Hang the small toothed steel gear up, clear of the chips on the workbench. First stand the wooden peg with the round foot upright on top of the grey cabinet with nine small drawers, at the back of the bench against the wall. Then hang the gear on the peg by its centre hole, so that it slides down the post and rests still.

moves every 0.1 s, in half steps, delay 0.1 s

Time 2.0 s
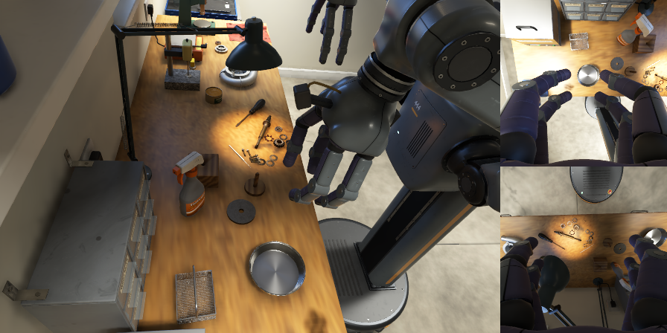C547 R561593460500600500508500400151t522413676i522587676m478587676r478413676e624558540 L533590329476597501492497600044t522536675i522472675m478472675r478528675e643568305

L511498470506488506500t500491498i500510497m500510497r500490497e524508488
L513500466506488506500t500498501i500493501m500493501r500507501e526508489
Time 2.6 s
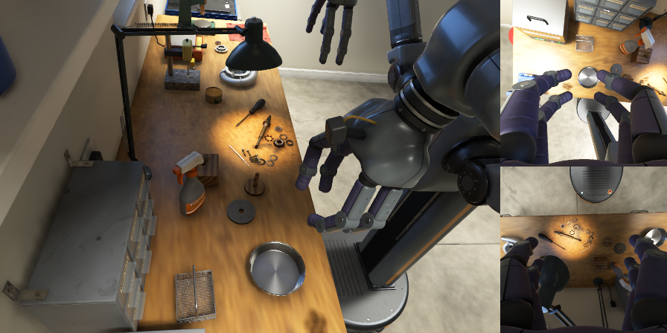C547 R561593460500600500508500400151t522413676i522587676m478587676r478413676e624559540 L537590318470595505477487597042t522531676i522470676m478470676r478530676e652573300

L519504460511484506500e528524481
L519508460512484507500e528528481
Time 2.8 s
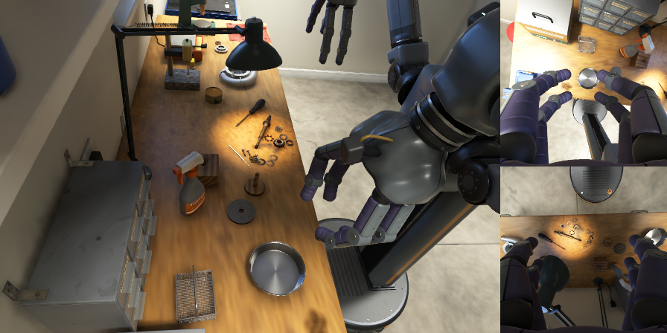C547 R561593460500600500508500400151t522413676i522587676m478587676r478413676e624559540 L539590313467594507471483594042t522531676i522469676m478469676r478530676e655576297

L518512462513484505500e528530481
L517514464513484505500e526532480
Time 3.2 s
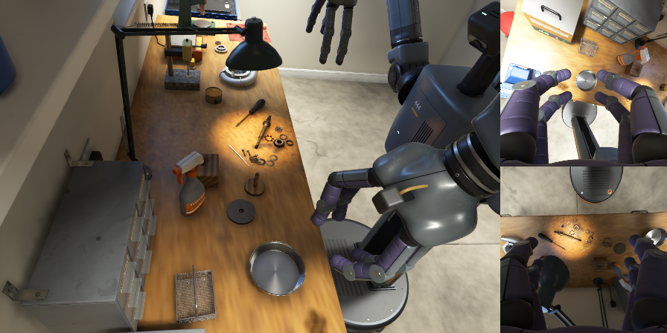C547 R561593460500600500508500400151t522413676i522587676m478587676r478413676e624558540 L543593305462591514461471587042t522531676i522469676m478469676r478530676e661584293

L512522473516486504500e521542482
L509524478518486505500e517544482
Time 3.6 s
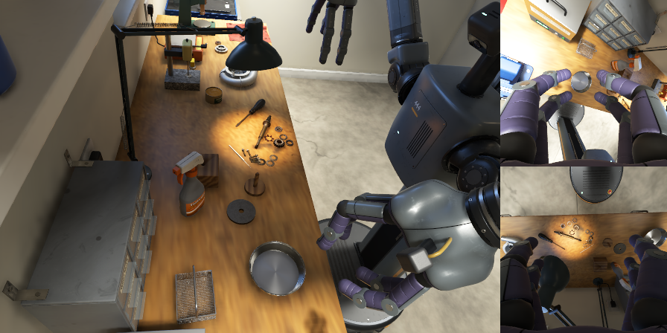C547 R561593460500600500508500400151t522413676i522587676m478587676r478413676e624558540 L545598301457588521453458578042t522531676i522469676m478469676r478530676e665594288

L497528496519490503500e504550484
L494528503520492504500e501552485
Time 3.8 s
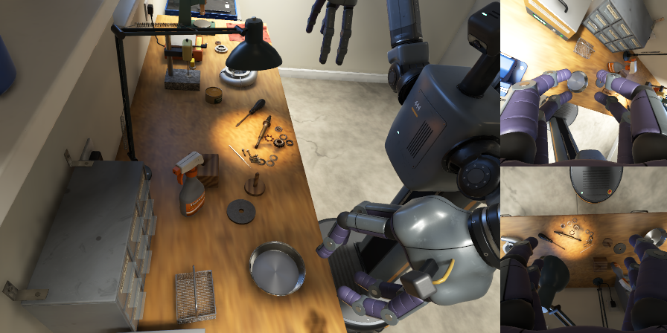C547 R561593460500600500508500400151t522413676i522587676m478587676r478413676e624559540 L545601300454585526451452572042t522531676i522469676m478469676r478530676e665600287

L490528511521492502500e496550486
L486528518520494501500e490550488
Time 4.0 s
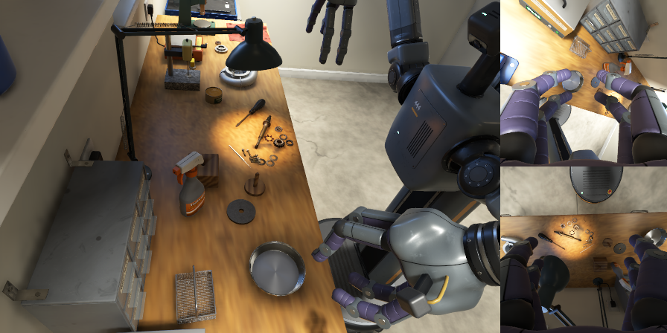C547 R561593460500600500508500400151t522413676i522587676m478587676r478413676e624558540 L544604301452582532449445566042t522531676i522469676m478469676r478530676e665606285

L482528525518496500500
L479530532518496500500
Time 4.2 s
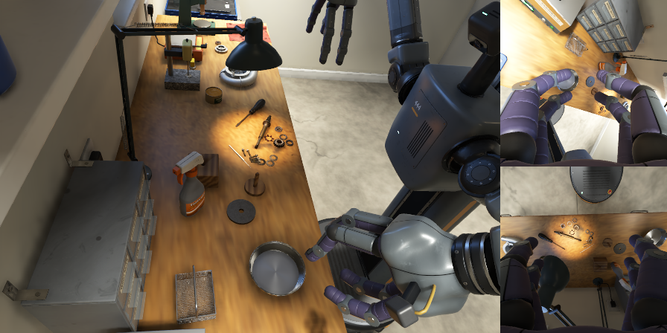C547 R561593460500600500508500400151t522413676i522587676m478587676r478413676e624558540 L542607304452579537448440561042t522531676i522469676m478469676r478530676e663611284

L474532541515498501500e475552491
L470530548511502501500e467550494
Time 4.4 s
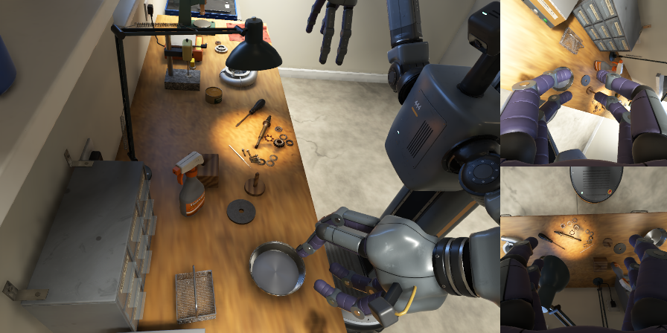C547 R561593460500600500508500400151t522413676i522587676m478587676r478413676e624558540 L539611309451577541448436557042t522531676i522469676m478469676r478530676e661617283

L467534553509504500500e463542496
L464538560506504501500e464540499
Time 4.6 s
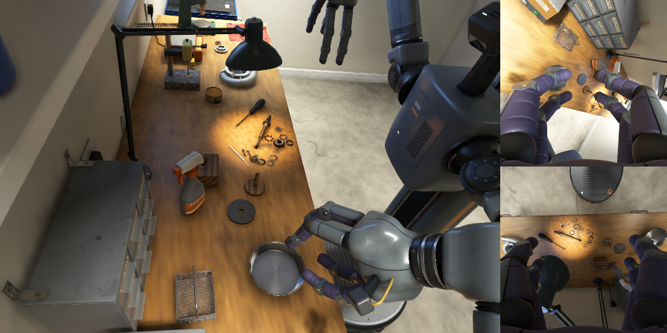C547 R561593460500600500508500400151t522413676i522587676m478587676r478413676e624558540 L535614315451575544449434556042t522531676i522469676m478469676r478530676e657622283

Re501500498 L463540566502506501500e459534501
L463540573497508501500e459526501
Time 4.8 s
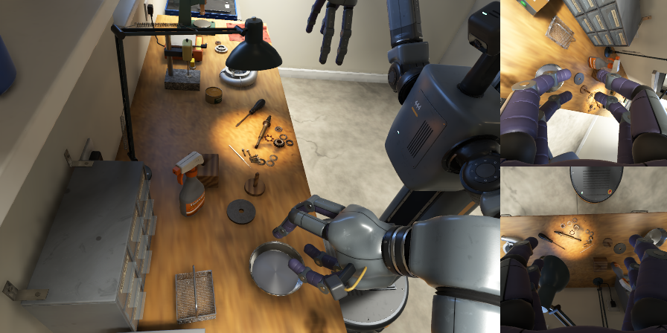C547 R561593460500600500508500400151t522413676i522587676m478587676r478413676e624558540 L531619321452575546450434556042t522531676i522469676m478469676r478530676e653626283

L461542583492510503500e451522503
L462544589489510503500e452518506
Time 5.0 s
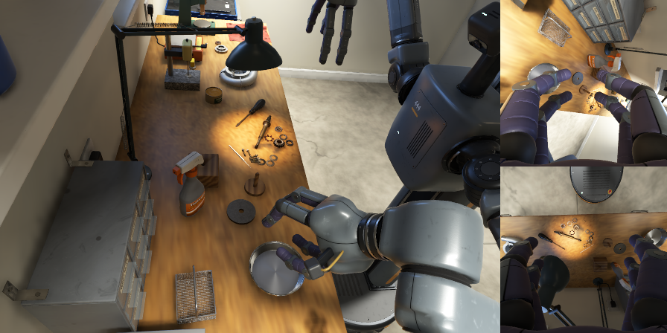C547 R561593460500600500508500400151t522413676i522587676m478587676r478413676e624558540 L527624330453576546453435560042t522531676i522469676m478469676r478530676e647628283

L468542587488512505500e453510507
L469540588487512507500e457508509
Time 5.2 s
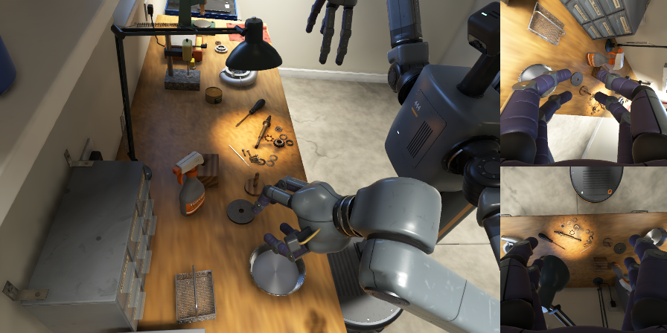C547 R561593460500600500508500400151t522413676i522587676m478587676r478413676e624558540 L523629340454577544456438565042t522531676i522469676m478469676r478530676e641630284

L476534589485514508500e457504509
L479532591484514509500e456498511
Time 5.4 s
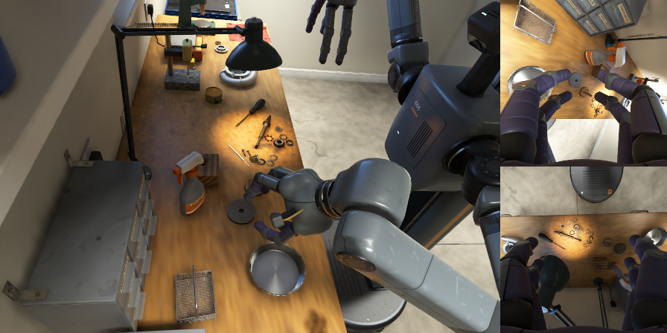C547 R561593460500600500508500400151t522413676i522587676m478587676r478413676e624558540 L520633350455579542462440571042t522531676i522469676m478469676r478530676e636630285

L481530592484514509500e452496513
L485526592484516509500e454492514
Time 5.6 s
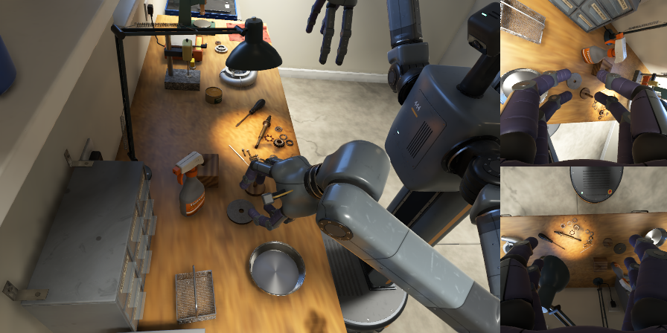C547 R561593460500600500508500400151t522413676i522587676m478587676r478413676e624559540 L518636360454580539468444576042t522531676i522469676m478469676r478530676e631630287

L490524587483516511500e456488515
L495524583482514513500e460484515
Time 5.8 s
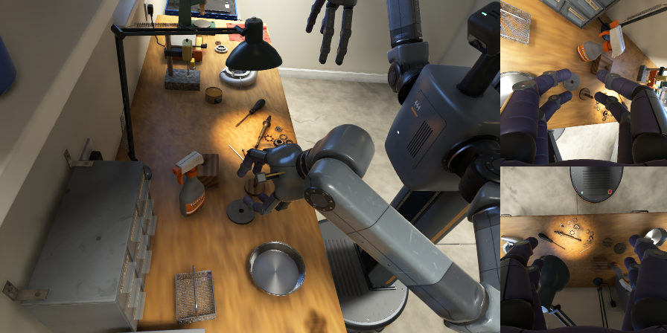C547 R561593460500600500508500400151t522413676i522587676m478587676r478413676e624558540 L516639370453581537475448582042t522531676i522469676m478469676r478530676e626629289

L498522580482514513500e459480517
L500520577482516513500e460476515
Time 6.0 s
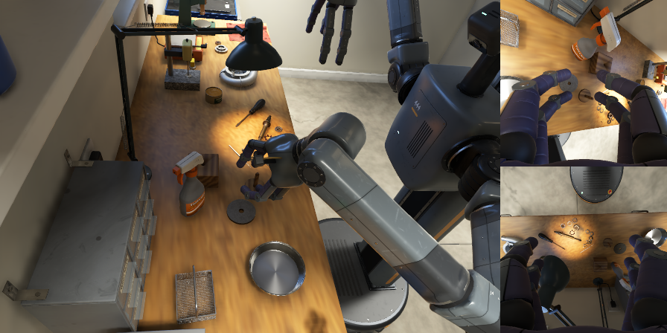C547 R561593460500600500508500400151t522413676i522587676m478587676r478413676e624558540 L516641379451581533482453587042t522531676i522469676m478469676r478530676e621627290

Re498504499 L502520573483516511500e463478519
L504518570483514511500e466476518
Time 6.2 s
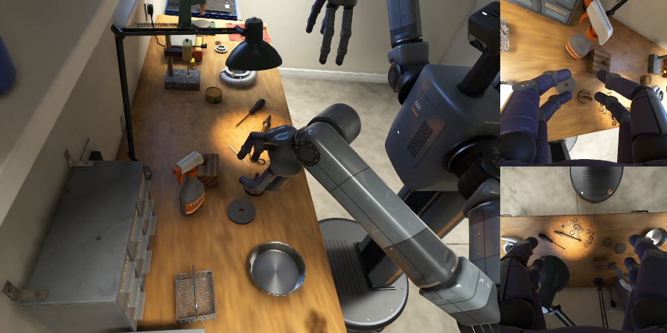C547 R561593460500600500508500400151t522413676i522587676m478587676r478413676e624558540 L516644387450581531489459591042t522531676i522469676m478469676r478530676e617624292

L508520563482514513500e471474516
L510520557482514513500e473474517
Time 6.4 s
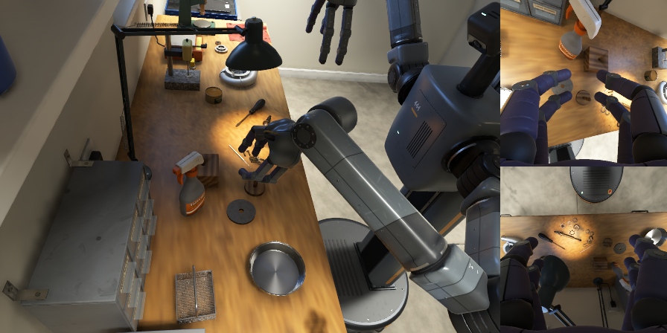C547 R561593460500600500508500400151t522413676i522587676m478587676r478413676e624559540 L517646394448581528496465594042t522531676i522469676m478469676r478530676e613621295

L509518552485514512500e475476516
L509518548485514510500e477472517
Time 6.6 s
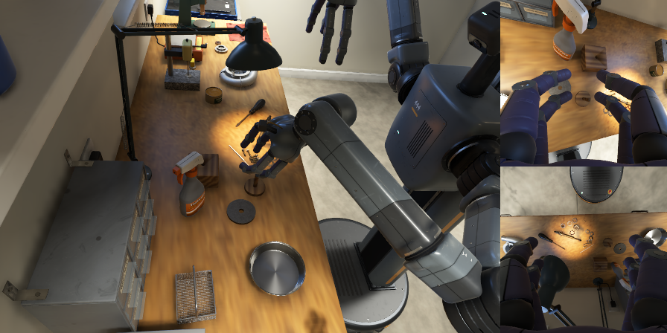C547 R561593460500600500508500400151t522413676i522587676m478587676r478413676e624558540 L518648400445580525502471596042t522531676i522469676m478469676r478530676e610618296

L510516541485512510500e480474517
L510516537485510510500e483470516
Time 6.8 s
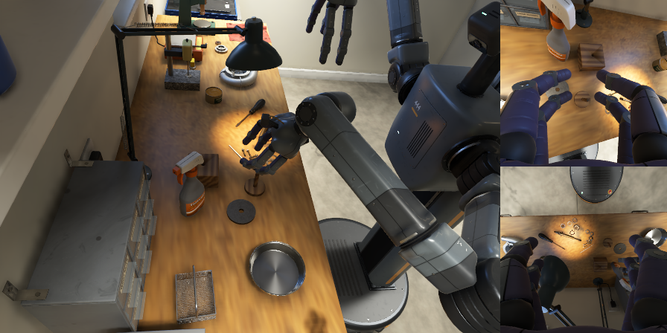C547 R561593460500600500508500400151t522413676i522587676m478587676r478413676e624558540 L518650404443579523508477597042t522531676i522469676m478469676r478530676e608615298

L510516532485510510500e485470515
L510514528486510509500e486476513
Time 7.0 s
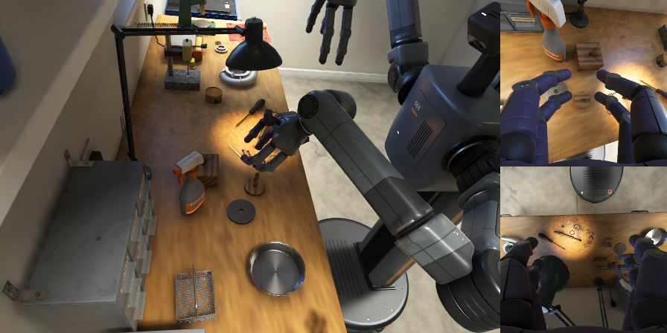C547 R561593460500600500508500400151t522413676i522587676m478587676r478413676e624559540 L519652408441578521512483598042t522531676i522469676m478469676r478530676e606612300

L508514524489510508500e488478514
L506512519489508508500e490482511
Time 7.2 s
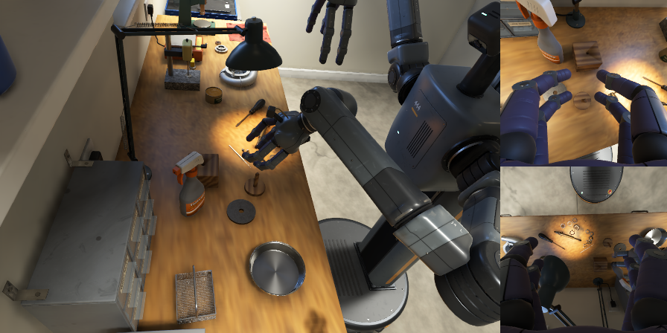C547 R561593460500600500508500400151t522413676i522587676m478587676r478413676e624558540 L520654411439577520517488598042t522531676i522469676m478469676r478530676e605610302

L508512515489508508500e492482511
L508512515490506506500e493480510
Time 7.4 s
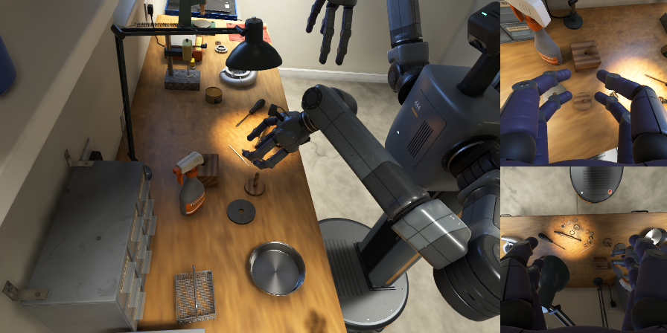C547 R561593460500600500508500400151t522413676i522587676m478587676r478413676e624558540 L521655413438576518520493598042t522531676i522469676m478469676r478530676e604608303

L507508513493506505500e495484509
L506506510494506503500e496486507
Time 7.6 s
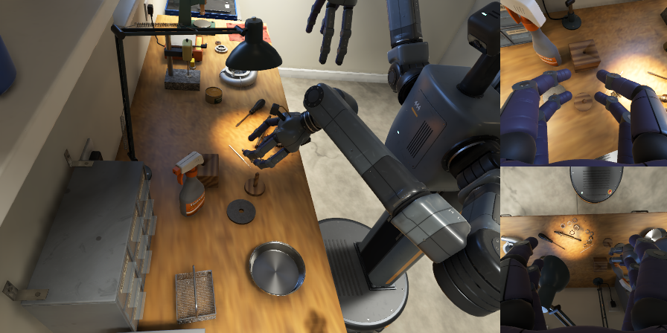C547 R561593460500600500508500400151t522413676i522587676m478587676r478413676e624559540 L521656414436575517522496597042t522531676i522469676m478469676r478530676e603606304

L503506506496504503500e497490505
L502506505496502503500e495494504
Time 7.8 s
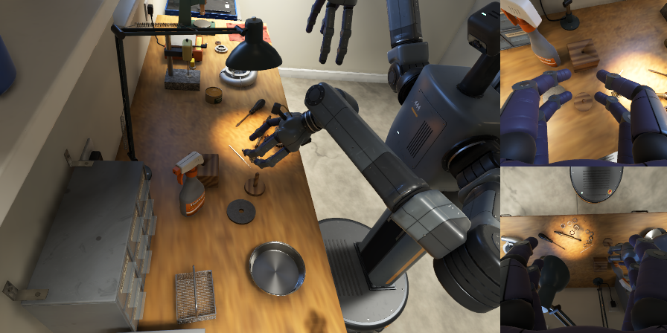C547 R561593460500600500508500400151t522413676i522587676m478587676r478413676e624558540 L522657415436575517524498597042t522531676i522469676m478469676r478530676e603604305

L503504504496502503500e498494504
hold
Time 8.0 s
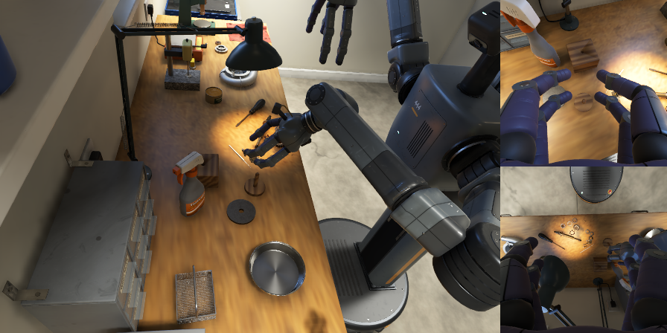C547 R561593460500600500508500400151t522413676i522587676m478587676r478413676e624558540 L522657415435574517525500597042t522531676i522469676m478469676r478530676e602604305

hold
hold
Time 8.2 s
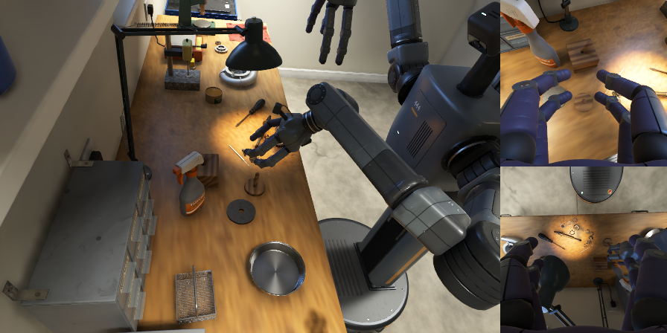C547 R561593460500600500508500400151t522413676i522587676m478587676r478413676e624559540 L522657415435574517525500597042t522531676i522469676m478469676r478530676e602604305

L500514500
L500530500
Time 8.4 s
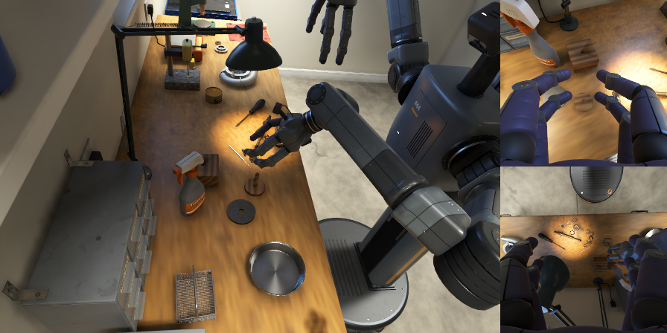C547 R561593460500600500508500400151t522413676i522587676m478587676r478413676e624559540 L522658415435574517525500597042t522531676i522469676m478469676r478530676e602604305

L502544501
L504552502
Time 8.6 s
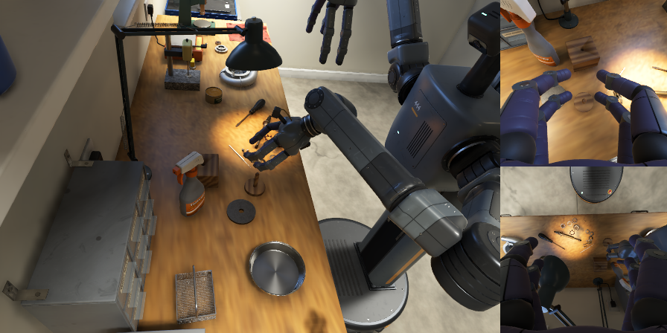C547 R561593460500600500508500400151t522413676i522587676m478587676r478413676e624559540 L522663415435574516524500597042t522531676i522469676m478469676r478530676e602606305

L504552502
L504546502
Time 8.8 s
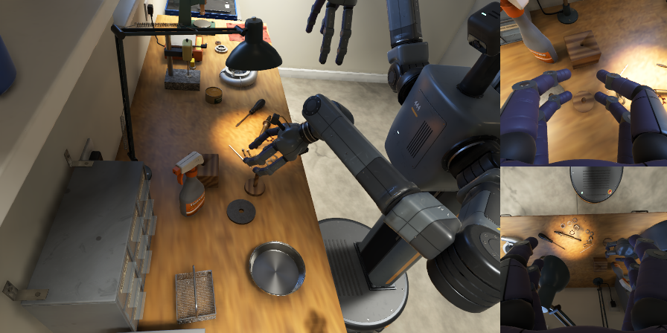C547 R561593460500600500508500400151t522413676i522587676m478587676r478413676e624559540 L522669416435574517525500597042t522531676i522469676m478469676r478530676e601608305

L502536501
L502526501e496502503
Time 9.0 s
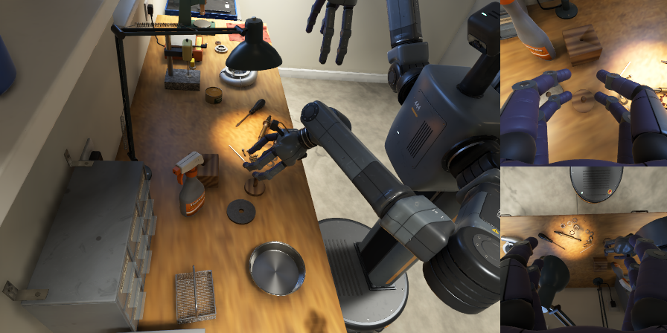C547 R561593460500600500508500400151t522413676i522587676m478587676r478413676e624559540 L523673416435574516525500597042t522531676i522469676m478469676r478530676e600609306

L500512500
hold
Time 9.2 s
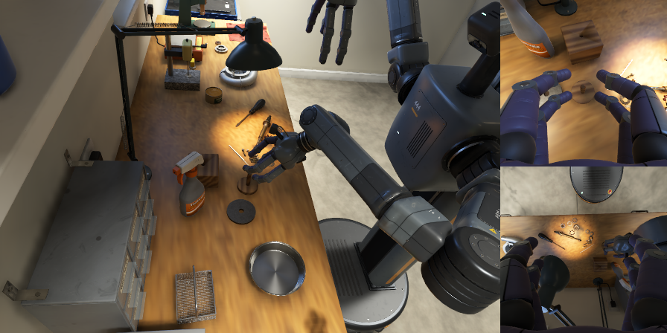C547 R561593460500600500508500400151t522413676i522587676m478587676r478413676e624558540 L523675416435574517525500597042t522531676i522469676m478469676r478530676e600609306

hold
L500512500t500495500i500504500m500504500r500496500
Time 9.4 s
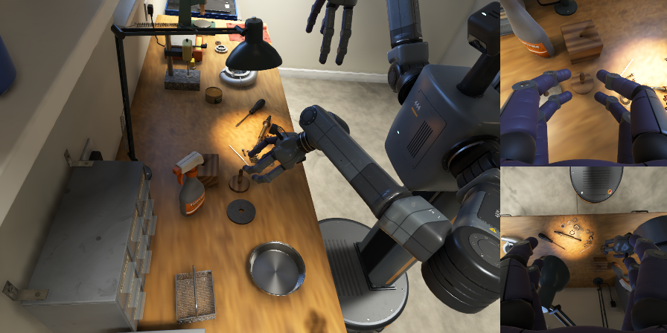C547 R561593460500600500508500400151t522413676i522587676m478587676r478413676e624558540 L523675416435574517525500597042t522531676i522469676m478469676r478530676e600609306

L497526501i500505500m500505500
L497536501t500495500i500505500m500505500r500496500
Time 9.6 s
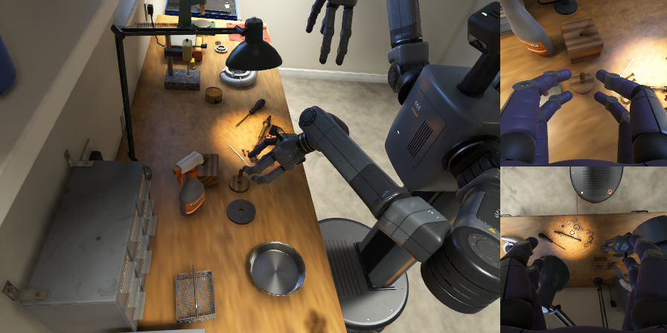C547 R561593460500600500508500400151t522413676i522587676m478587676r478413676e624558540 L522678416435574517525500597035t522527676i522472676m478472676r478528676e599610306

L499538502t500495500i500505500m500505500r500496500
L500532500t500495500i500505500m500505500r500496500
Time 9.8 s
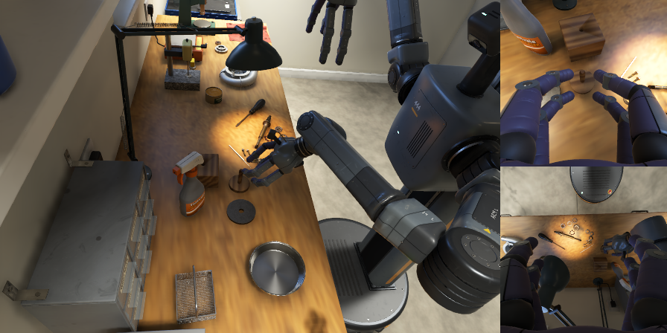C547 R561593460500600500508500400151t522413676i522587676m478587676r478413676e624558540 L522682416435574516525500597030t522524676i522475676m478475676r478526676e598612307

L500522500t500495500i500505500m500505500r500496500
L502514501t500495500i500505500m500505500r500496500
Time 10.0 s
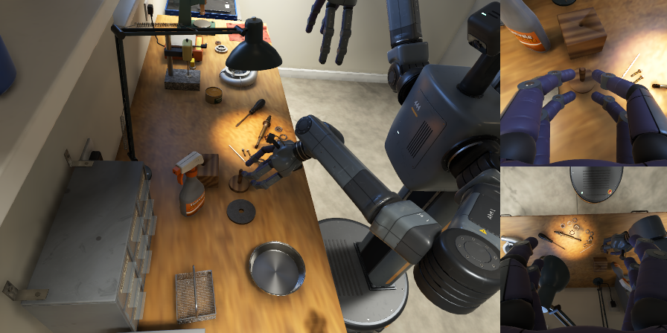C547 R561593460500600500508500400151t522413676i522587676m478587676r478413676e624558540 L522685416435574517525500597024t522521676i522478676m478478676r478523676e598613307

L500508500t500495500i500505500m500505500r500496500
L500504500t500495500i500505500m500505500r500496500
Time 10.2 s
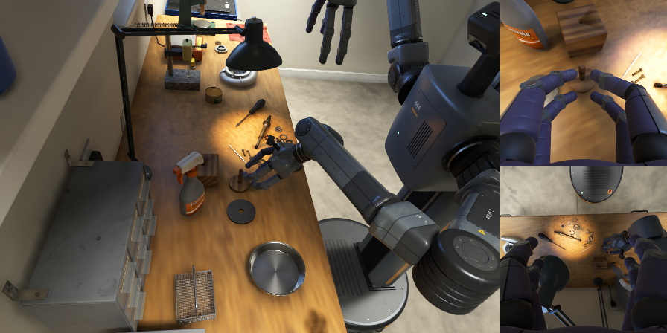C547 R561593460500600500508500400151t522413676i522587676m478587676r478413676e624558540 L522686416435574517525500597018t522518676i522481676m478481676r478521676e598613307

Lt500495500i500505500m500505500r500496500
Lt500495500i500505500m500505500r500496500
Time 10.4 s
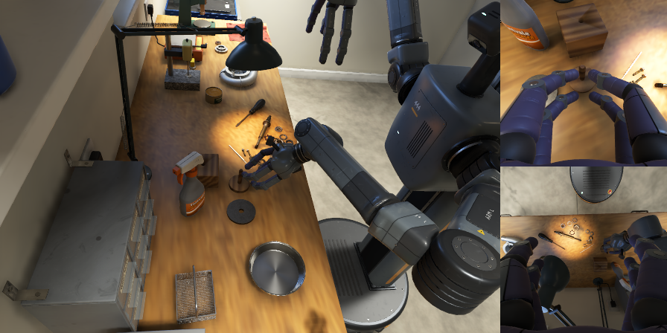C547 R561593460500600500508500400151t522413676i522587676m478587676r478413676e624558540 L522686416435574517525500597011t522514676i522484676m478484676r478519676e598613307

Lt500495500i500505500m500505500r500496500
Lt500495500i500505500m500505500r500496500
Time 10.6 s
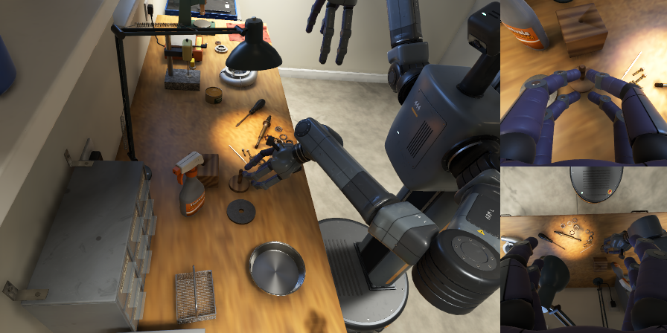C547 R561593460500600500508500400151t522413676i522587676m478587676r478413676e624558540 L522686416435574517525500597005t522511676i522487676m478487676r478516676e598613307

Lt500495500i500505500m500505500r500496500
Lt500496500i500505500m500505500r500496500
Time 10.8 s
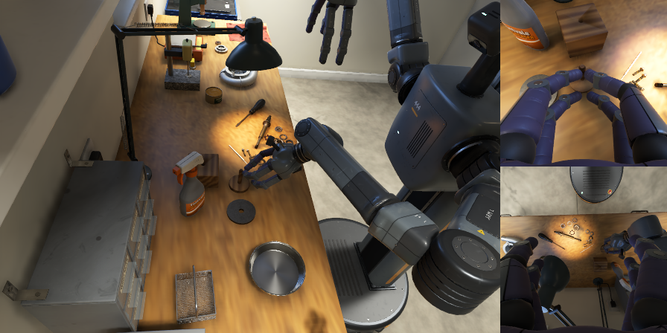C547 R561593460500600500508500400151t522413676i522587676m478587676r478413676e624558540 L522686416435574517525500597000t522508676i522490676m478490676r478514676e598613307

Li500505500m500505500r500496500
Lr500495500
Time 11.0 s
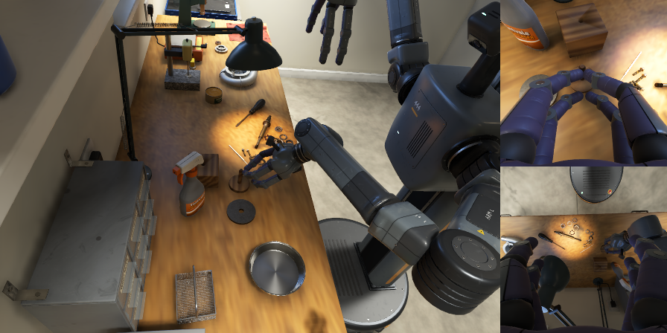C547 R561593460500600500508500400151t522413676i522587676m478587676r478413676e624558540 L522686416435574517525500597000t522507677i522491677m478492676r478512676e598613307

Lr500495500
Lr500495500
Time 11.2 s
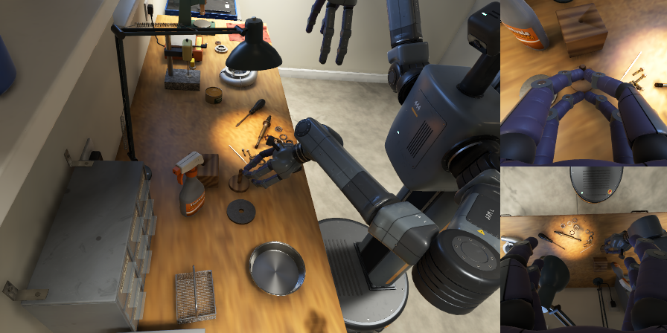C547 R561593460500600500508500400151t522413676i522587676m478587676r478413676e624558540 L522686416435574517525500597000t522508677i522491677m478493677r478510676e598613307

Lt500496498i500506497m500505498r500497498
Li500507497r500497498
hold
Lt500495498i500507497m500506497r500495498
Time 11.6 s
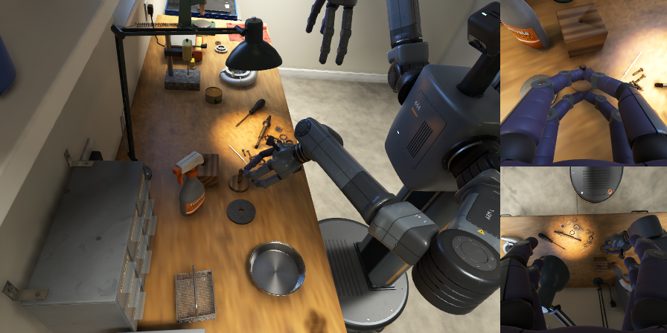C547 R561593460500600500508500400151t522413676i522587676m478587676r478413676e624558540 L522686416435574517525500597000t522507676i522492677m478494676r478510676e598613307

hold
Lt500496498
Lm500505498r500496498
L500488500t500501499i500501498m500499499r500500499
L500474500t500513500i500488500m500487500r500511500
